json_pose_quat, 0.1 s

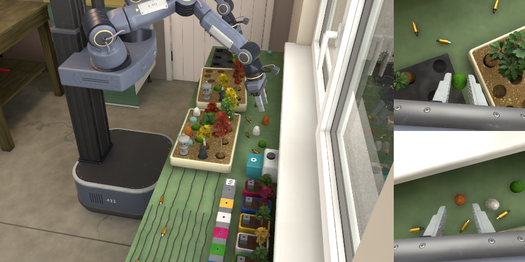R 679 -134 87, 34 -5 -94, -16 -99 0, 46. L 525 276 106, 32 -13 -94, -38 -93 0, 28. Base. Camera 676 -1444 917, -16 78 -60, 98 20 1
{"right": {"position": [0.679, -0.134, 0.087], "rotation": [0.014, 0.982, -0.081, 0.173], "gripper": 0.046}, "left": {"position": [0.525, 0.276, 0.106], "rotation": [0.035, 0.966, -0.190, 0.173], "gripper": 0.028}, "base": [0.000, 0.000, 0.000]}

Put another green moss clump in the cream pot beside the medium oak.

{"right": {"position": [0.680, -0.135, 0.087]}, "left": {"position": [0.486, 0.237, 0.111], "rotation": [0.044, 0.958, -0.227, 0.167], "gripper": 0.027}}
